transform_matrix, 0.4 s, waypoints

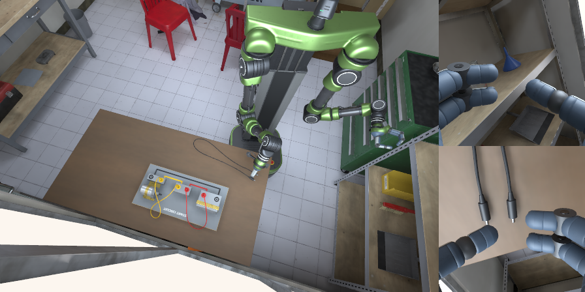R 461 -147 927, 0 0 -100, -86 50 0, 24, tips 0 -21 130, 12 20 131, -12 20 131. L 376 531 1123, 92 37 12, 38 -81 -44, 24, tips 0 21 129, 12 -20 131, -12 -20 131. Base. Camera 871 -388 2095, -42 2 -91, -3 100 4
right matrix: -0.503 -0.864 0.000 0.461 -0.864 0.503 -0.002 -0.147 0.002 -0.001 -1.000 0.927; gripper: 0.024; thumb: 0.000 -0.021 0.130; index: 0.012 0.020 0.131; middle: -0.012 0.020 0.131
left matrix: 0.071 0.382 0.921 0.376 -0.454 -0.810 0.371 0.531 0.888 -0.445 0.116 1.123; gripper: 0.024; thumb: 0.000 0.021 0.129; index: 0.012 -0.020 0.131; middle: -0.012 -0.020 0.131
base: 0.000 0.000 0.000

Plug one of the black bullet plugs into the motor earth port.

right matrix: -0.504 -0.863 0.000 0.461 -0.863 0.504 0.001 -0.149 -0.001 0.001 -1.000 0.917; gripper: 0.023; thumb: 0.000 -0.020 0.129; middle: -0.012 0.020 0.130
